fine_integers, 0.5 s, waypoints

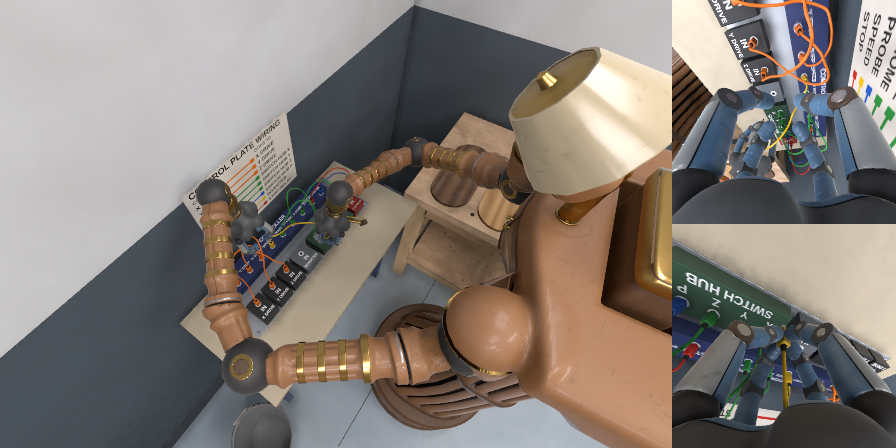R 593 -17 125, 16 8 -98, 33 94 13, 9, tips 0 -15 178, 14 0 178, 0 14 178, -15 0 178. L 743 172 284, -6 -20 -98, 89 43 -14, 43, tips 0 32 179, 32 0 179, 0 -31 179, -32 0 179. Base. Camera 230 510 1221, 28 -46 -84, -86 -50 -1
59280,-1655,12505,5135,29464,1576,869,0,-1452,17752,1359,11,17772,-16,1378,17809,-1484,-6,17796,74257,17151,28423,16186,26105,-3054,4313,0,3162,17888,3186,-4,17920,19,-3111,17893,-3188,2,17933,0,0,0

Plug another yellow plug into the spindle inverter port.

62361,6051,11738,10885,28095,890,0,0,1417,15700,-2712,26,14306,-487,-2722,14504,2639,-261,14288,65833,25318,29415,12378,27852,-3011,4302,0,3160,17903,3205,-3,17990,19,-3181,17895,-3175,3,17936,-4,4,4
